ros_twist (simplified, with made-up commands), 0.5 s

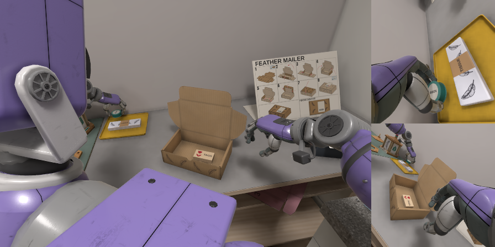R 499 -227 174, 19 28 -94, 54 77 34, 35, tips 15 22 124, 24 72 125, 7 72 125, -10 40 66. L 645 489 53, 22 26 -94, -77 64 0, 45, tips 15 -17 124, 24 -76 125, 6 -78 125, -10 -43 56. Base. Camera 45 -249 558, 72 40 -57, 43 -90 -7

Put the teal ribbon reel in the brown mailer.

right_twist: {linear: {x: 0.000, y: 0.000, z: 0.000}, angular: {x: 0.00, y: 0.00, z: 0.00}}
right_gripper: {position: 0.035}
right_thumb: {thumb_x: 0.000, thumb_y: 0.000, thumb_z: 0.000}
right_index: {index_x: 0.000, index_y: 0.000, index_z: 0.000}
right_middle: {middle_x: 0.000, middle_y: 0.000, middle_z: 0.000}
right_ring: {ring_x: 0.000, ring_y: 0.000, ring_z: 0.000}
left_twist: {linear: {x: 0.000, y: 0.000, z: 0.078}, angular: {x: 0.00, y: 0.00, z: 0.00}}
left_gripper: {position: 0.030}
left_thumb: {thumb_x: 0.000, thumb_y: 0.000, thumb_z: 0.000}
left_index: {index_x: 0.000, index_y: -0.002, index_z: 0.000}
left_middle: {middle_x: 0.000, middle_y: 0.000, middle_z: 0.000}
left_ring: {ring_x: 0.000, ring_y: 0.000, ring_z: 0.000}
cmd_vel: {linear: {x: 0.000, y: 0.000}, angular: {z: 0.000}}
